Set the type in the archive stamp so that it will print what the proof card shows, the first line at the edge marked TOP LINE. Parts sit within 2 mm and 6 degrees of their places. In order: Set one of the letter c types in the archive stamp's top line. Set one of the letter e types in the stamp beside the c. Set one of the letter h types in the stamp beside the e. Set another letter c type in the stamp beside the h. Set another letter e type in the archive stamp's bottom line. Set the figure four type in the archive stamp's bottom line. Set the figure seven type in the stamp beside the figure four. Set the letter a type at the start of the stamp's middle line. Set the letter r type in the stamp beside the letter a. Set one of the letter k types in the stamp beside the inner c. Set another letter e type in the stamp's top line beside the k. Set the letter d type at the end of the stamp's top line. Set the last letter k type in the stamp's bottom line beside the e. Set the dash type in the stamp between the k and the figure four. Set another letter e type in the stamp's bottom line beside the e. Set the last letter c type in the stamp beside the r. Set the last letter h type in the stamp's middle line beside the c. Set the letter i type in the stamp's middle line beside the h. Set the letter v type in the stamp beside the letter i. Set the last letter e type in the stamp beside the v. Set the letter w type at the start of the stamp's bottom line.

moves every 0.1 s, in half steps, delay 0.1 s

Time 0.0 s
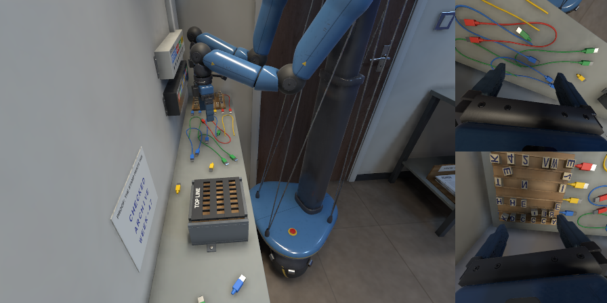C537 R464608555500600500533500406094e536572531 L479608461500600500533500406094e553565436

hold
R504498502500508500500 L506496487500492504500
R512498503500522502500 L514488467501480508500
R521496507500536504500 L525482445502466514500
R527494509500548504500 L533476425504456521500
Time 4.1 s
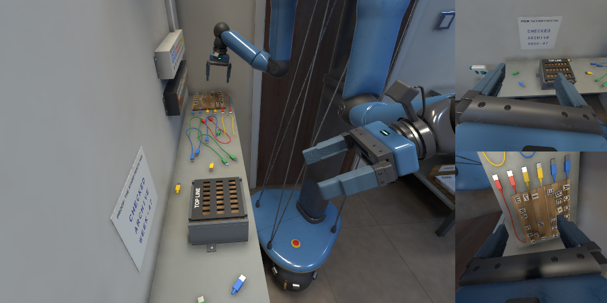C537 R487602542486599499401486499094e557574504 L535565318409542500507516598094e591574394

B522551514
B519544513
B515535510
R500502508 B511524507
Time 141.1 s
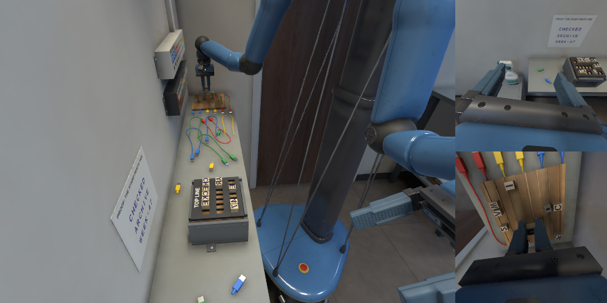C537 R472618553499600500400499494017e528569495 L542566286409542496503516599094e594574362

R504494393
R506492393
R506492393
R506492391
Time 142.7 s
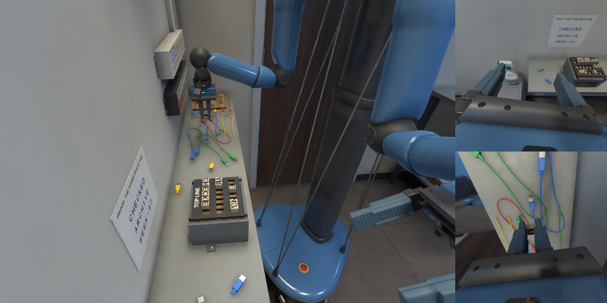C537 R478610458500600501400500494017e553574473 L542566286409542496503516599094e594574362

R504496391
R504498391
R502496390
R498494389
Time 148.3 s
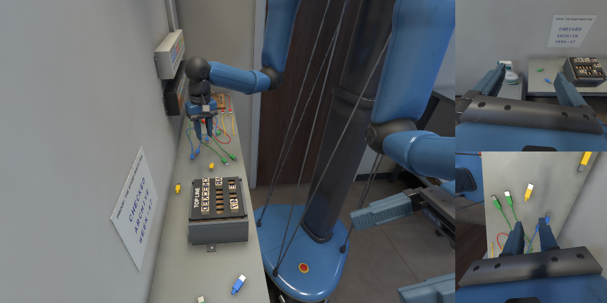C537 R479609425500600499411500455030e542574466 L542566286409542496503516599094e594574362

R496508609502484500500
R494508609502484500500
R493508611502484500500
R493508611502484500500
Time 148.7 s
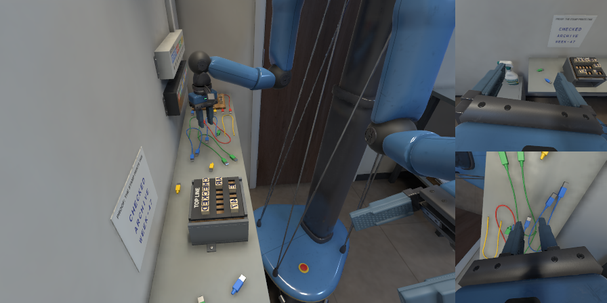C537 R478611449500600499418499443030e551574472 L542566286409542496503516599094e594574362

R493510611502482500500
R491508611502482500500
R493508611502484500500
R493510611502484500500
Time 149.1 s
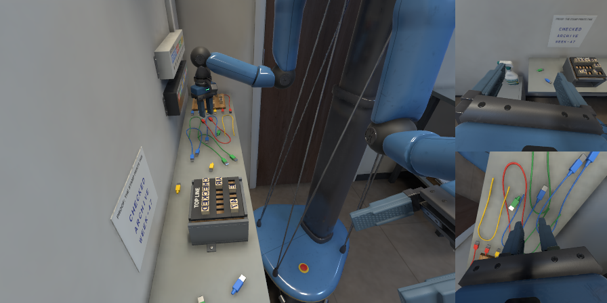C537 R477613474500600499426499433030e554574472 L542566286409542496503516599094e594574362

R493510611502484498500
R491508611502484498500
R491508613502482500500
R493508613502482500500
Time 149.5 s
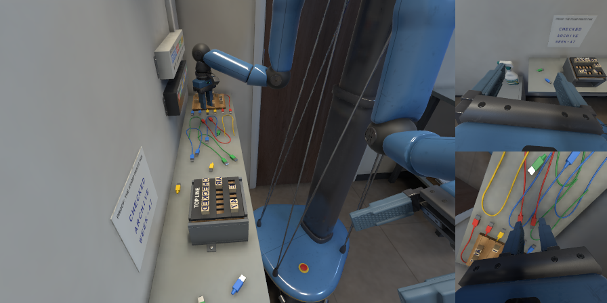C537 R476615498500600499435499424030e550574472 L542566286409542496503516599094e594574362

R493510613502484500500
R493510613502484500500
R493508611502484500500
R493506611502484500500
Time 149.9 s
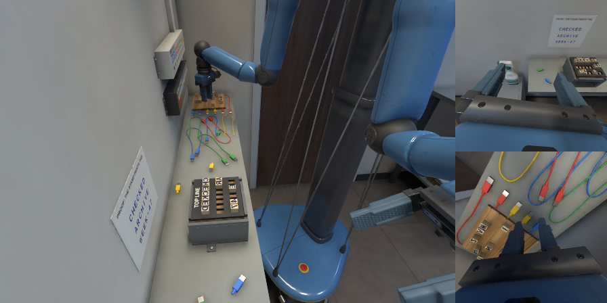C537 R475617522500600499445499417030e541574478 L542566286409542496503516599094e594574362

R491508613502484500500
R491508613502482498500
R493508613502482498500
R491506613502484500500
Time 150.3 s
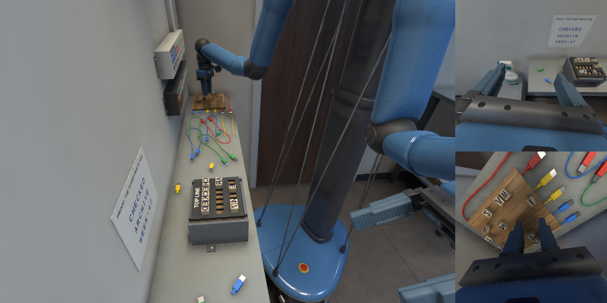C537 R473619546501600499456499410030e531571490 L542566286409542496503516599094e594574362

R482506609502484500500
R467506601502484500500
R442508574502488500500
R423512545502492500500
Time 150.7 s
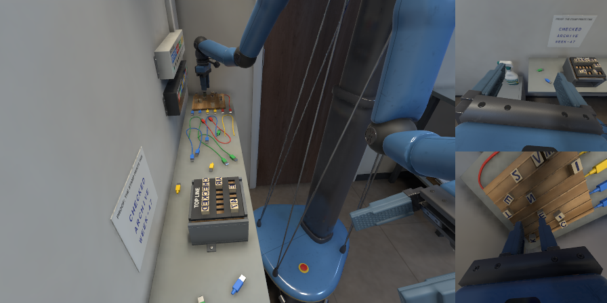C537 R468620569500600499467499406030e521563506 L542566286409542496503516599094e594574362

R436522523
R463530509
R484520501
R494504501
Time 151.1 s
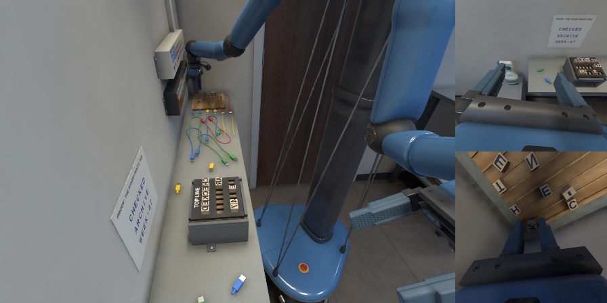C537 R457626573501600500470500405030e510553515 L542566286409542496503516599094e594574362

hold
hold
R500514500
R500526502
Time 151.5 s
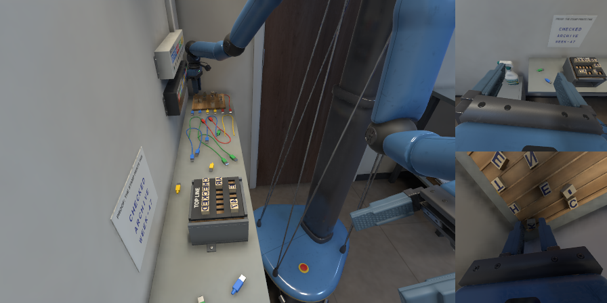C537 R456626573500600500470500405030e510553515 L542566286409542496503516599094e594574362

R500522502
R500514500500500500483
R500510500
R500506500
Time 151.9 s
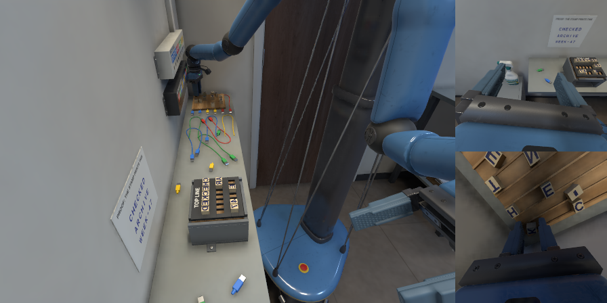C537 R456631573500600500470500405029e509551517 L542566286409542496503516599094e594574362

hold
hold
hold
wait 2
R500478500
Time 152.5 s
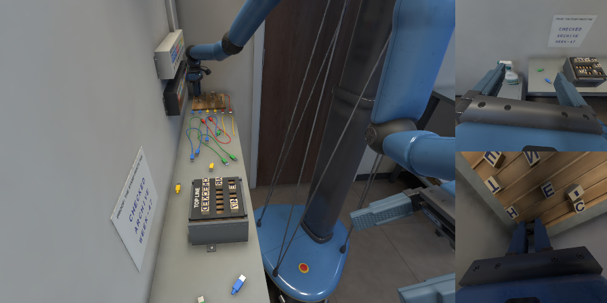C537 R456631573500600500470500405017e508551517 L542566286409542496503516599094e594574362

R504454499
R528444494500504500500
R555448483500508500500
R570466457500514500500
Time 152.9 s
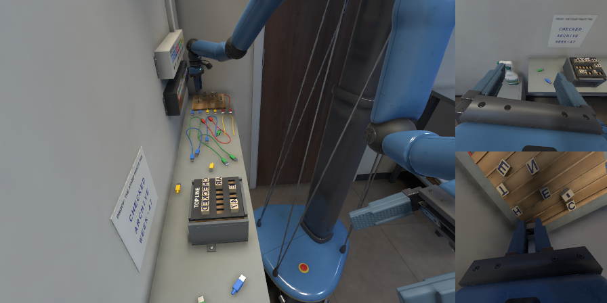C537 R460622572500600500468500405017e512555514 L542566286409542496503516599094e594574362

R571484433498516500500
R547492412498516500500
R520492396498518500500
R507492387498518498500
